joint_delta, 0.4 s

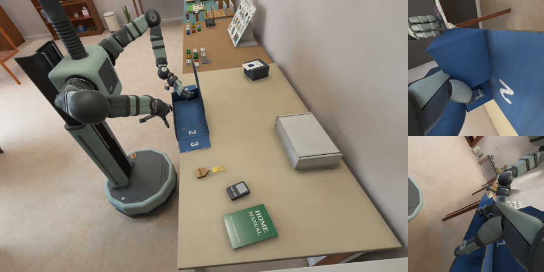R joints 126 48 34 131 11 -11 -110, 358 -94 832, 12 13 -98, -8 99 12, 81, tips 13 -10 103, 18 89 104, 4 89 105, -13 90 102. L joints 116 27 9 128 -44 36 -153, 480 108 811, 82 5 -57, -4 100 1, 0, tips 12 -34 104, 18 -44 105, 2 -43 104, -11 -43 101. Torso joints 639. Base. Camera 549 -844 1462, -2 69 -72, 99 -7 -9

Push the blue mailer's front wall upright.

R600604395451582370442500t500500500i500499501m500499500r502500500 L456520501526441518396500t505467480i498520489m501508495r500502499 B500500500
